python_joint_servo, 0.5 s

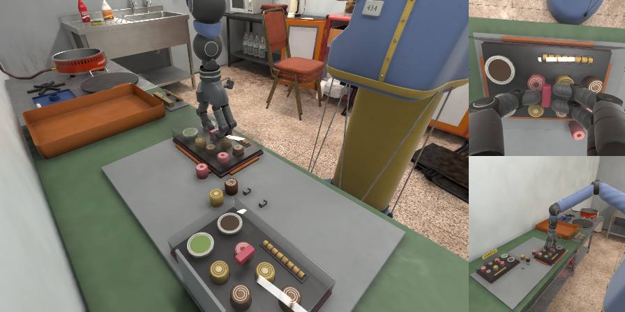R joints 107 36 -118 113 -68 5 70, 698 -174 71, 0 2 -100, -9 100 2, 19, tips 0 -22 158, 15 19 160, -15 19 160. Torso joints 660. Camera 1048 424 490, -46 -66 -60, -81 59 -2
arm.servo_j([1.859, 0.635, -2.055, 1.972, -1.185, 0.093, 1.214])
arm.gripper.move(0.019)
arm.move_thumb(0.000, -0.022, 0.158)
arm.move_index(0.015, 0.019, 0.160)
arm.move_middle(-0.015, 0.019, 0.160)
torso.move(0.660)

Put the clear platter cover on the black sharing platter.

arm.servo_j([1.896, 0.654, -2.037, 2.017, -1.201, 0.092, 1.241])
arm.gripper.move(0.022)
arm.move_thumb(0.000, -0.024, 0.159)
arm.move_index(0.015, 0.023, 0.160)
arm.move_middle(-0.015, 0.023, 0.160)
